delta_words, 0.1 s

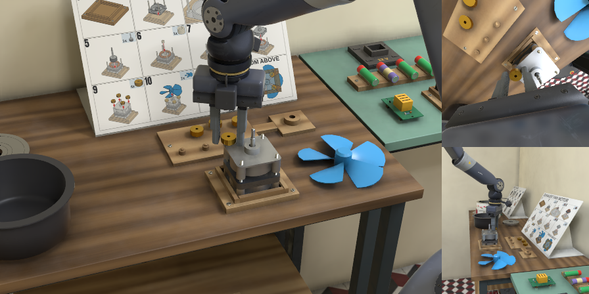R 21 679 1033, 0 100 -1, 99 -1 -16, 30. Base. Camera 772, 1 56 83, 100 -1 0

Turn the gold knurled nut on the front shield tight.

R down 1 away 1 ccw 30
